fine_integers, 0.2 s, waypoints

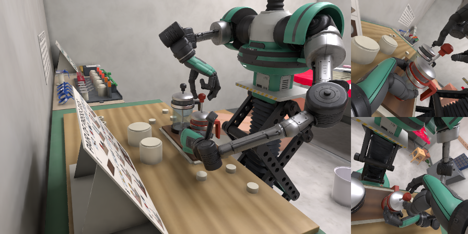R 384 112 227, 0 0 -100, -92 40 0, 31, tips 15 24 124, 24 70 125, 6 70 126, -10 40 66, -21 39 59. L 390 118 94, -75 -62 -24, -63 77 0, 62, tips 15 -9 125, 23 -86 126, 6 -86 125, -10 -43 56, -22 -42 51. Base. Camera 799 831 466, -38 -85 -36, -92 40 1
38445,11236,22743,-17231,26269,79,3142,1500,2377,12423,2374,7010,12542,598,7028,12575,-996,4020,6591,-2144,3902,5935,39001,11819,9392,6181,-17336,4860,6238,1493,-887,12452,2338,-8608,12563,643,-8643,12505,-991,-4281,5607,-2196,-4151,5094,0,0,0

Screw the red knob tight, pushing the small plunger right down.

38525,11098,22720,-17207,26279,0,2191,1500,2877,12423,2374,6509,12542,598,6428,12475,-1001,4023,6579,-2076,3915,5901,39068,11799,9412,6199,-17393,4873,4763,1599,-2304,12361,2288,-8001,12564,621,-7864,12423,-981,-4227,5714,-2129,-4062,5244,-2,-46,-4
